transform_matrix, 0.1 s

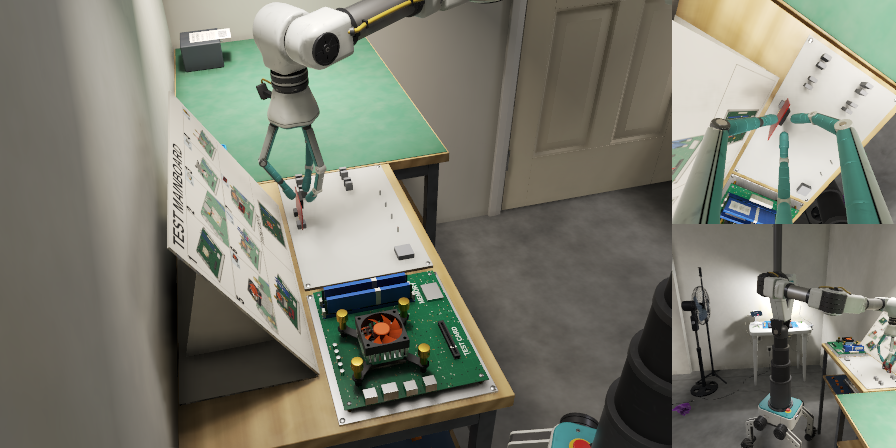R 651 -30 60, 0 0 -100, -83 -56 0, 24, tips 0 -18 199, 16 9 200, -16 9 200. Camera 211 796 681, 33 -73 -60, -92 -38 -6
matrix: 0.564 -0.826 -0.001 0.651 -0.826 -0.564 -0.001 -0.030 0.000 0.001 -1.000 0.060; gripper: 0.024; thumb: 0.000 -0.018 0.199; index: 0.016 0.009 0.200; middle: -0.016 0.009 0.200

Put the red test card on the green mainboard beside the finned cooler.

matrix: 0.564 -0.826 0.001 0.652 -0.826 -0.564 0.000 -0.031 0.001 0.000 -1.000 0.048; thumb: 0.000 -0.017 0.199
